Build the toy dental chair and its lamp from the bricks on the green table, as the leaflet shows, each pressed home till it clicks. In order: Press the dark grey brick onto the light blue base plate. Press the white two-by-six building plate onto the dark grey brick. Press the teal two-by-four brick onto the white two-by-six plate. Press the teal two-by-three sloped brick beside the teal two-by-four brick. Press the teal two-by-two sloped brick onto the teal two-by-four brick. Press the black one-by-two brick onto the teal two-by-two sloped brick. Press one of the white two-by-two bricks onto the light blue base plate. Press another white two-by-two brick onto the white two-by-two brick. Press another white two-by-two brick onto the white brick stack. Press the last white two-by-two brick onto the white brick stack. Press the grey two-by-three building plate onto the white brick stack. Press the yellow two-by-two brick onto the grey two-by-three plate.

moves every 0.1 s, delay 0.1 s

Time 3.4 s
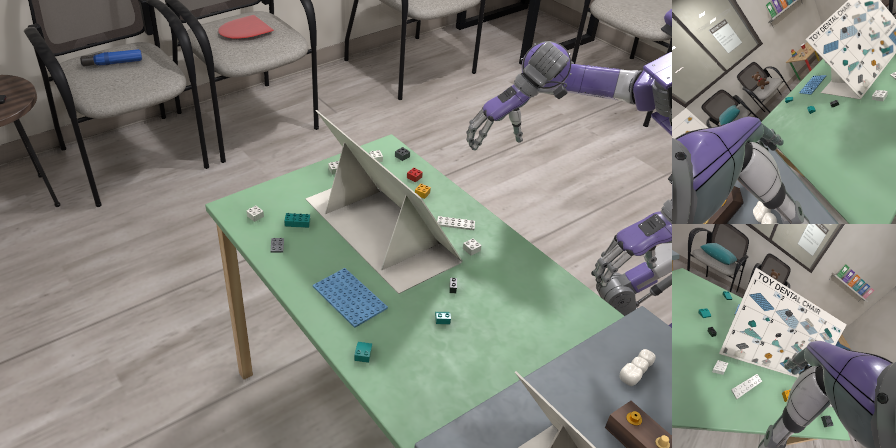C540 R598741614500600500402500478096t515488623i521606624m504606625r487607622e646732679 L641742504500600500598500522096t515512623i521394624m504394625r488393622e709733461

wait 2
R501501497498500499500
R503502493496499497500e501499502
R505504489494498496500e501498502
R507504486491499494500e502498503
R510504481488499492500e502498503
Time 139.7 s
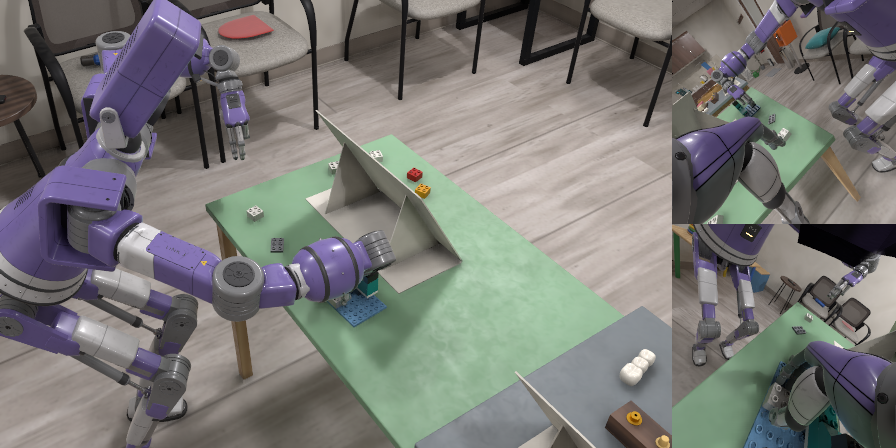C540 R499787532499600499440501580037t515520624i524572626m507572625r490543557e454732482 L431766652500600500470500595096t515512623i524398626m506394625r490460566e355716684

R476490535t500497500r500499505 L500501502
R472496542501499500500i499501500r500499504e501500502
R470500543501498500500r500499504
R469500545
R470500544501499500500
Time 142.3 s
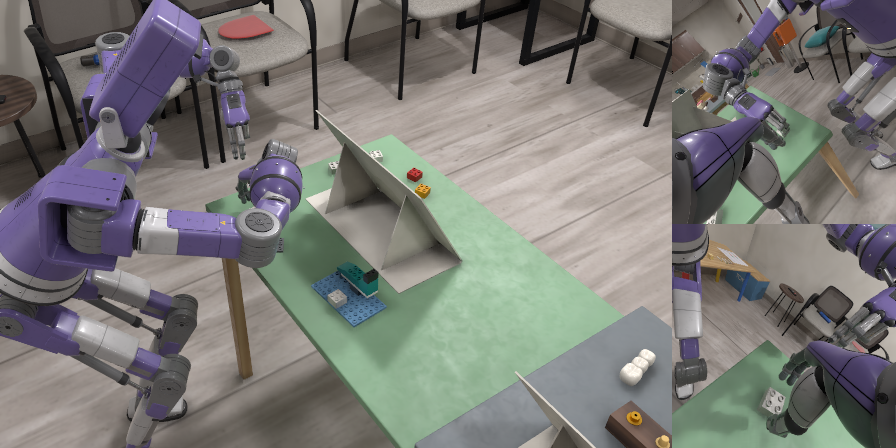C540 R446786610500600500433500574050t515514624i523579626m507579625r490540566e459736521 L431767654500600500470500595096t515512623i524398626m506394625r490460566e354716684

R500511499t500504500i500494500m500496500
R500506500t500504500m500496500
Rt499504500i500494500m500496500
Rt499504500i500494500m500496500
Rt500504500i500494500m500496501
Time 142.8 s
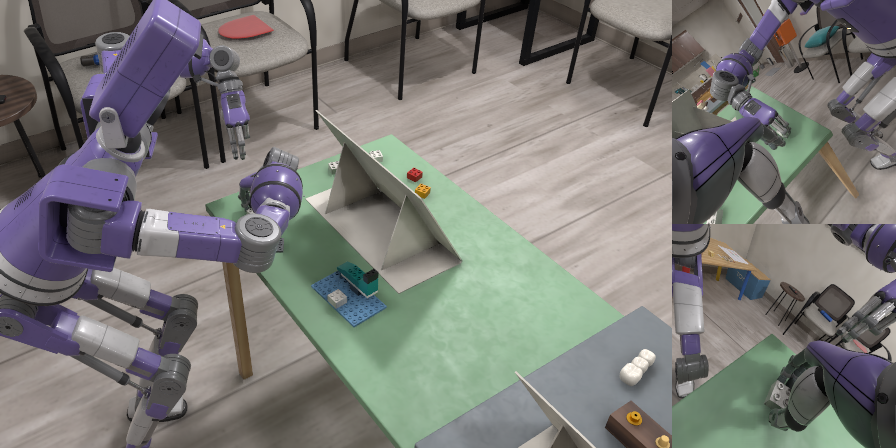C540 R447791610500600500433500574035t515521624i523570626m507571625r490540566e458739521 L431767654500600500470500595096t515512623i524398626m506394625r490460566e354716684

Rt500505500i500494500m500496501
Rt501500500i500499500m500495500
Ri500500499m500494499
R500499499t501510498i499494498m500496498
R502492496t501524494i499487497m499492497r500500497
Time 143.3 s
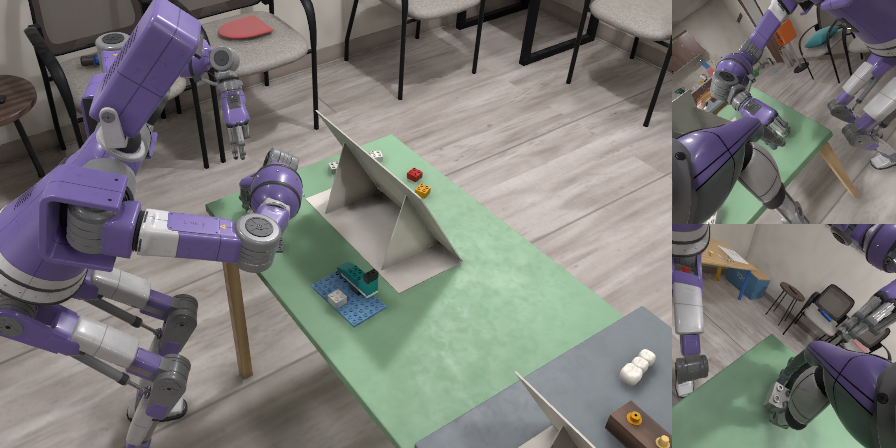C540 R447791610500600500433500574030t515521625i524566626m507566626r490540566e458739521 L431767654500600500470500595096t515512623i524398626m506394625r490460566e354716684

R507486491t503535488i498483495m499488495
R516486478t503536486i497481493m499485493r500500497
R524490465500501500500t504536486i497481493m499484493r500500497e503492468
R528494458e501493464
R528496457499501501500r500500497e498496465
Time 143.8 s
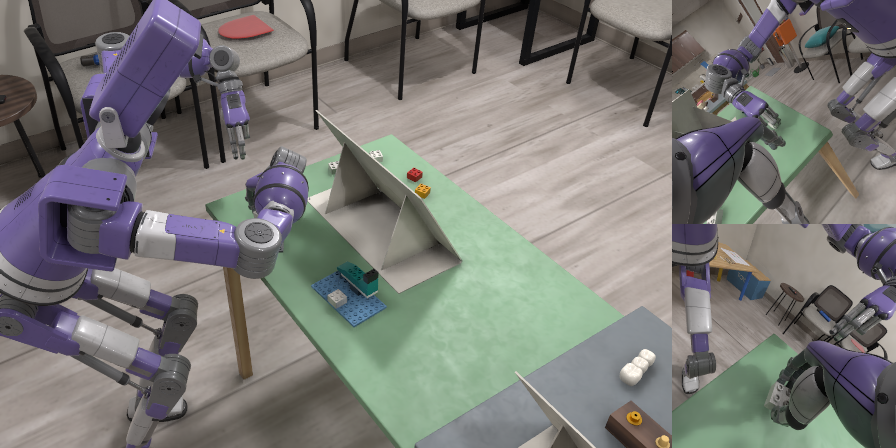C540 R453785600501600500433500574026t514525624i524565626m506566625r490540562e459736512 L431767654500600500470500595096t515512623i524398626m506394625r490460566e354716684

R530497456499502501500r500500497e497497466
R530497457500502500500e496497469
R530497457r500501497e494496470
R529497457499501500500
R529497458499502500500
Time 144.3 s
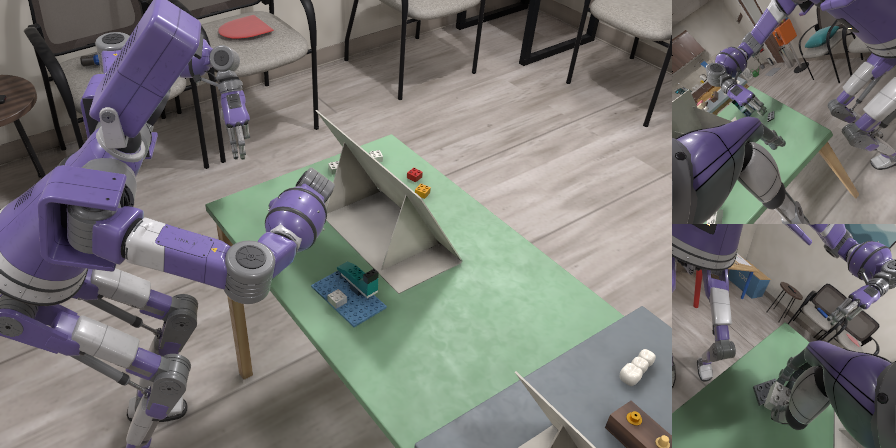C540 R469783576500600501435500576026t514525624i524565626m506566625r490541558e457734493 L431767654500600500470500595096t515512623i524398626m506394625r490460566e354716684

R530497457i497480493r500501499
R529497457500501500500
R529497457500501500500e496493486
R529497458499502500500e497491489
R529496458
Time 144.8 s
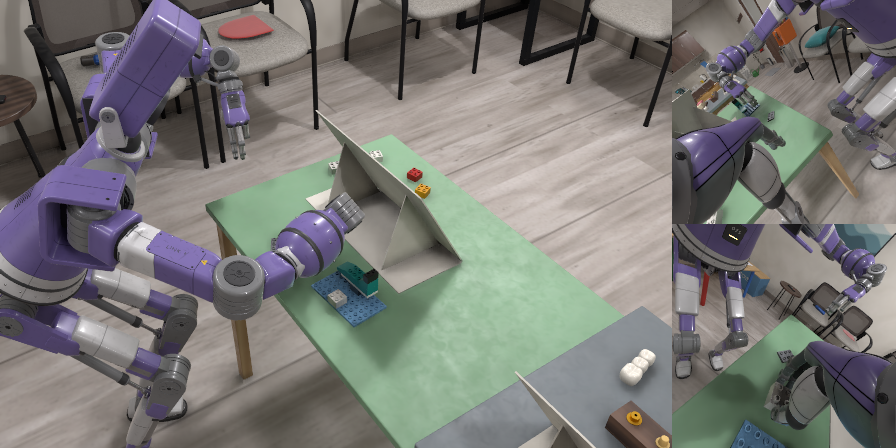C540 R485781552500600501437499578025t514525624i525564626m506566625r490542556e454732483 L431767654500600500470500595096t515512623i524398626m506394625r490460566e354716684

R525498463499501500500
R521499469
R515501478
R510502486t506535486r500501500
R505503494
